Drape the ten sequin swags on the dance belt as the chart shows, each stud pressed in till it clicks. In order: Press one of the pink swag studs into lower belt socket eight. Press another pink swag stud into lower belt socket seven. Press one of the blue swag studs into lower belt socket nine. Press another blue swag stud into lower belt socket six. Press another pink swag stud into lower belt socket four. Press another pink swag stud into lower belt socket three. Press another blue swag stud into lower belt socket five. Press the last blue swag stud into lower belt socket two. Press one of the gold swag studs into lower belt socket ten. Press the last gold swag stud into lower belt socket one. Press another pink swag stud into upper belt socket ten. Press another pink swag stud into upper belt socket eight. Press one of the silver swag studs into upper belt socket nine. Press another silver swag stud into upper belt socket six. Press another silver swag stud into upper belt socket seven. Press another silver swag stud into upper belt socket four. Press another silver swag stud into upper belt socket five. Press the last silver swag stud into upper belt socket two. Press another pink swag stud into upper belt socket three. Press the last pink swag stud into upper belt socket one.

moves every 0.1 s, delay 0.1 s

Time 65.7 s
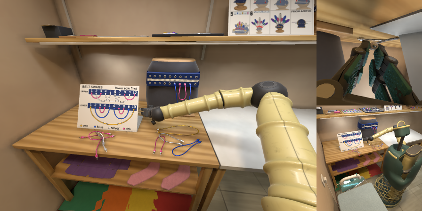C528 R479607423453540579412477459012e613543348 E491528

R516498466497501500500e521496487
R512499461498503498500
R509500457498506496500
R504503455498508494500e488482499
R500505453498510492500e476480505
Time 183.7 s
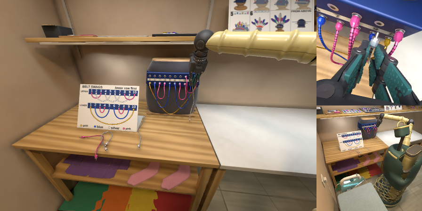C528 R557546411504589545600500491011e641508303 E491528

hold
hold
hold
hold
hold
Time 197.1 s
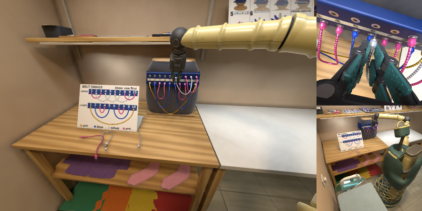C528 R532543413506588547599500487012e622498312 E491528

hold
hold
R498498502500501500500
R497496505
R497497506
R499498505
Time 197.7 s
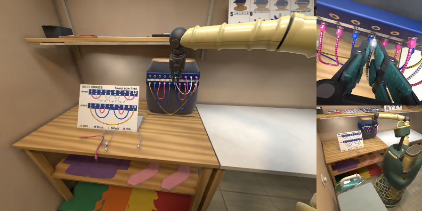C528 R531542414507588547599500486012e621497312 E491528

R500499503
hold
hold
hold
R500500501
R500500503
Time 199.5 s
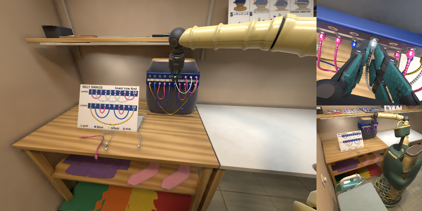C528 R531542419507588547599500485012e618497315 E491528

R499500500e502503501
hold
R500499498
hold
hold
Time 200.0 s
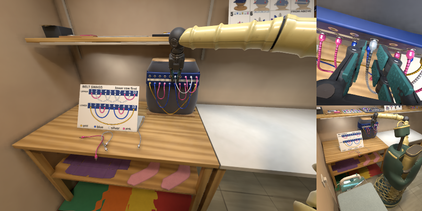C528 R531542419507588548599500485022e619498314 E491528

hold
hold
R499493494
R497486487499498499500
R492484475498490494500
R486490467497480489506e503495492
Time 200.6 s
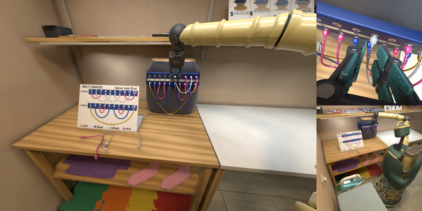C528 R530538415507588547599498489022e619497313 E491528

R482503465496471485500e504501497
R481516468495464482500e502503502
R480522469494462481500e501504505
R479522469494462481500e499505506
R479522469494462482500e498505507
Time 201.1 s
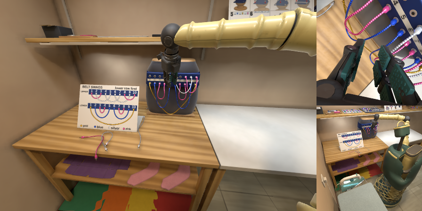C528 R520544397507589544582470548028e621496311 E491528

R479522469494461483500e497505508
R479522469494461483500e496505509
R479523469493461483500e494506511
R478526471493461484500e492507513
R478529473492461485500e490508516
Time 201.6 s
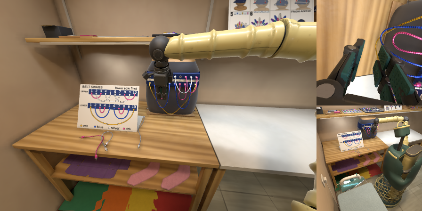C528 R509556380506592539514461591028e618499316 E491528

R477533475491461486500e488511520
R475536477490461488500e485515524
R473542480489460489500e482520528
R472547483488460491500e479524532
R471551487486461493500e478530535
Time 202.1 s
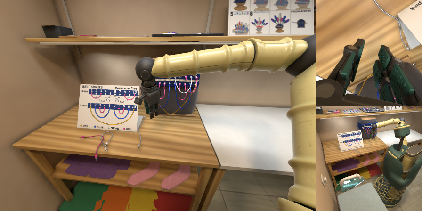C528 R495576367504596526439482577028e610505328 E491528

R471553489486462495500e476535536
R471552491486464498500e478538534
R474548491487466499500e479538531
R481536494491475500500e484530522
R488523496495485501500e491520513
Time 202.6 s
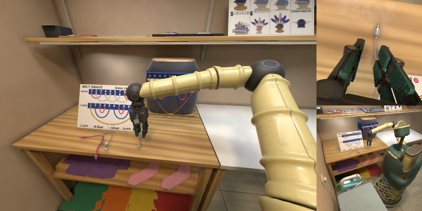C528 R480604361502600503403501522028e597524346 E491528

R494510498497493501500
R498502499499498501500
hold
R500499500
R500501501500500500491
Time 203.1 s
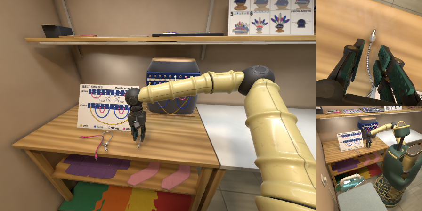C528 R478607360500600500401500513028e595529350 E491528

R500506501500499500500
R500512500500498500500
R500518500
R499520501500499500500
R499516501e499509505
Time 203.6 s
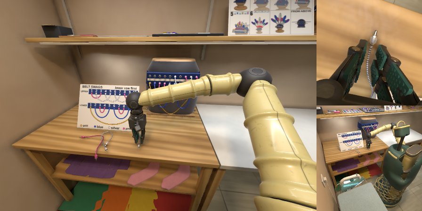C528 R478614361500600500401500511019e595531351 E491528

R500510500e501507503
Re501503501
R500501499
hold
hold
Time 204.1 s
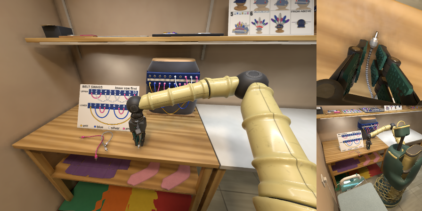C528 R478618361500600500401500510019e594534352 E491528

R500500500501499500481
hold
R500499500500500500500
hold
hold
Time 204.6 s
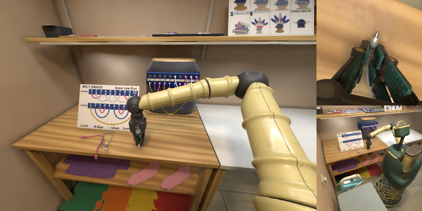C528 R478617361500600500400500510012e594533352 E491528

hold
R499491500500502500500
R499481500500505500500
R500471499501508500500e503484492
R501465499501510500500e504482490
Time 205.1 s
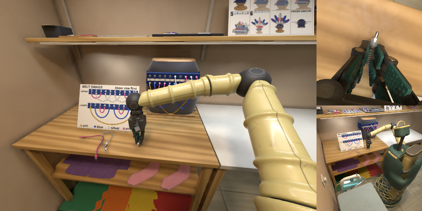C528 R478612361500600500401500515012e594531351 E491528

R502461500501513500500e504479488
R504459500502518500500e505477486
R509453500503526500500e509471480
R514446500503534501500e513465473
R518441499503539501500e515462469
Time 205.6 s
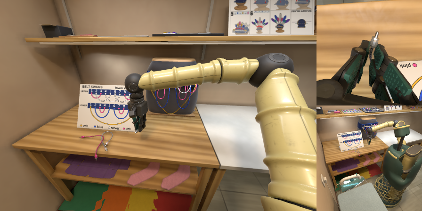C528 R481588361500600505414498550012e598518343 E491528

R519440499504542502500e515462466
R519441500504543502500e513464464
R520441500504543503500e512466463
R522447503505543504500e513470463
R524453507506543505500e513474464
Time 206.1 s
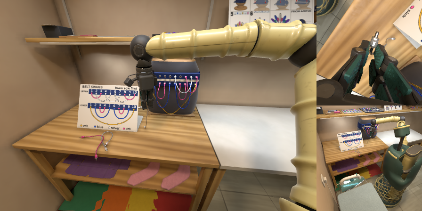C528 R492556361500599512477489597012e606499324 E491528

R528463511507542505500e515479466
R532470515508542506500e517483468
R535477518509542508500e519488470
R536482520509541509500e520491471
R538486522510541510500e520494472
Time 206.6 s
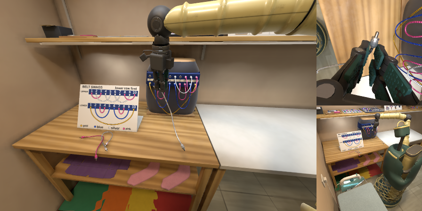C528 R509538369502597525556479580012e616488305 E491528

R537489521510541511500e519496474
R537495519510540512500e523504481
R537503518510539513500e528515491
R536517523510536514500e527518495
R532526531509531513500e520515498
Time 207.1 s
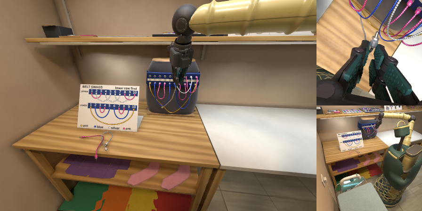C528 R530536380504592540598490514012e628490294 E491528

R521521543506519508500e505510510
R511512554502508503500e491507522
R505508553e486505524
R503507543e487505521
R502504531
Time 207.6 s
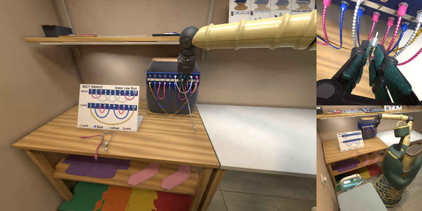C528 R540545404505590544599500489012e630495301 E491528

R501503522
R499501512
R499500503
hold
hold
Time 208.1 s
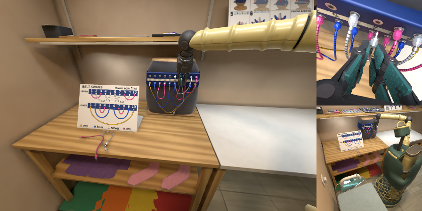C528 R541546412505589545599500490012e626496306 E491528

hold
hold
R498498504501500500507
R496496508501501500500
R496497509
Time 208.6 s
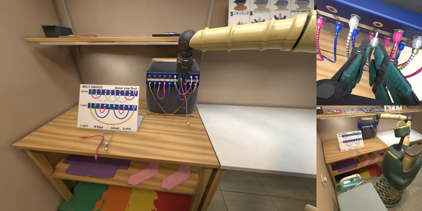C528 R540545414505589545599500489012e626496306 E491528

R498499506
R500500503
hold
hold
R500499500
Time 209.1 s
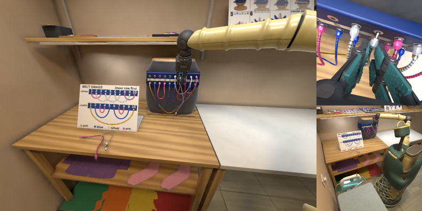C528 R540545416505589545599500489012e624496307 E491528

hold
hold
R500499501
R500498501
R500496500
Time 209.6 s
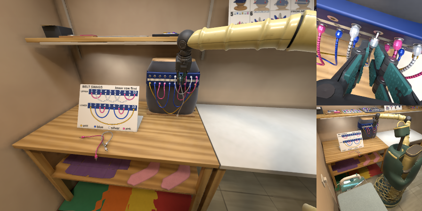C528 R540545416505589545599500489012e624496308 E491528

R500494500
R500492500
R499493501e501501501
R499496501
hold
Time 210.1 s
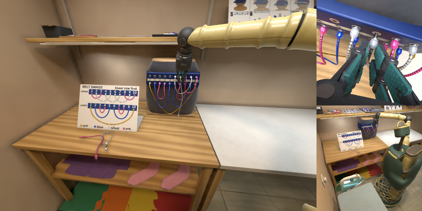C528 R540543416505589545599500489012e624495308 E491528

hold
R499498500501500500490
hold
hold
hold
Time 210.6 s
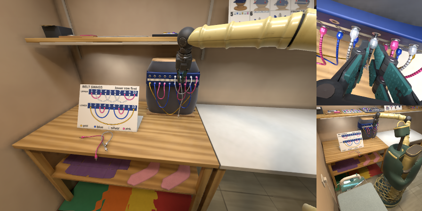C528 R540543416505589545599500488012e624496307 E491528

hold
hold
hold
hold
R500499502500499500500
